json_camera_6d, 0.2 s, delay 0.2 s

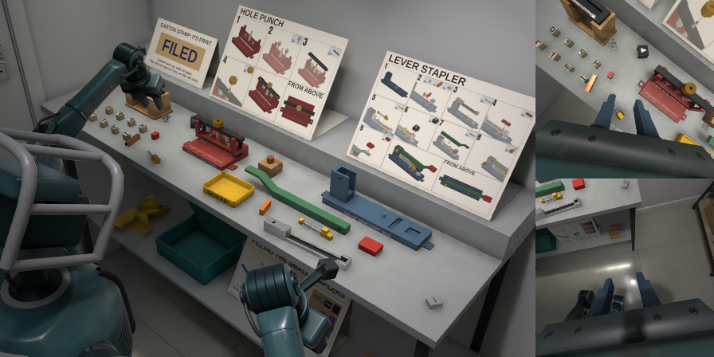R 64 256 946, 28 53 80, 77 37 -52, 40. L -328 -212 1672, 12 45 88, 96 17 -22, 33. Base. Camera 966, 1 -82 -58
{"right": {"position": [0.064, 0.256, 0.946], "rotation": [0.566, -0.767, 0.303, 0.774, 0.368, -0.515], "gripper": 0.040}, "left": {"position": [-0.328, -0.212, 1.672], "rotation": [0.247, -0.875, 0.416, 0.961, 0.167, -0.218], "gripper": 0.033}, "base": [0.000, 0.000, 0.000]}

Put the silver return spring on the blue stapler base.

{"right": {"position": [0.076, 0.283, 0.950], "rotation": [0.613, -0.728, 0.307, 0.740, 0.393, -0.546], "gripper": 0.040}, "left": {"position": [-0.328, -0.212, 1.672], "rotation": [0.246, -0.876, 0.415, 0.961, 0.167, -0.218], "gripper": 0.033}, "base": [0.000, 0.000, 0.000]}
